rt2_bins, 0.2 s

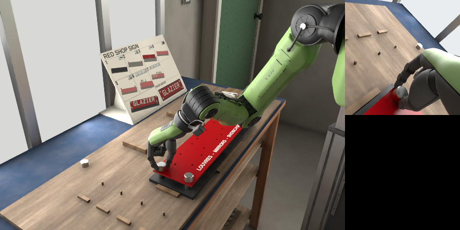R 440 -332 68, 0 0 -100, 70 -72 0, 3, tips 5 34 125, 25 60 125, 7 45 69, -10 42 62. Base. Camera 834 242 579, -53 -71 -45, -80 59 1

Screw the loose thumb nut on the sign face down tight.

0 128 128 128 128 128 128 255 130 128 127 126 129 128 128 128 128 128 128 128 128 128 128
